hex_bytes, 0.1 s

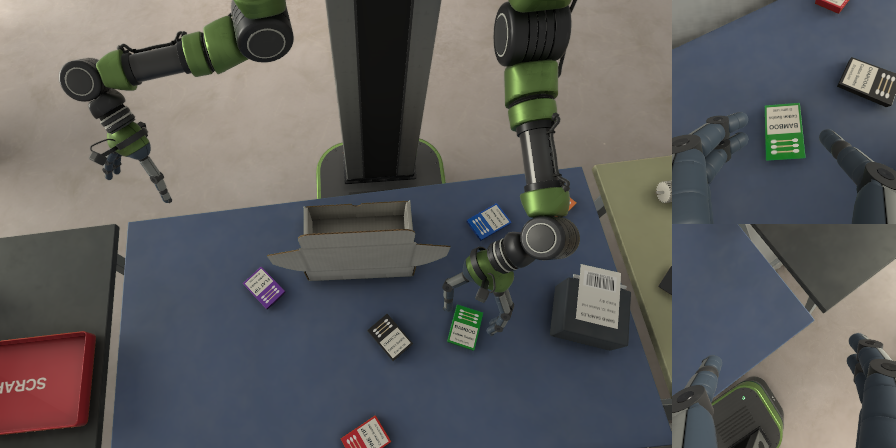R -497 872 460, -19 91 -37, -89 0 45, 126, tips 0 -75 146, 12 74 147, -12 74 147. L 197 945 180, -18 82 -54, -88 11 46, 74, tips 0 46 146, 12 -45 147, -12 -45 147. Base. Camera 1016, -7 92 37, 100 8 0

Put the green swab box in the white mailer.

8008008008008008000008008008008008008008008008007E280A871800800800697800800800800800800800800800800800800
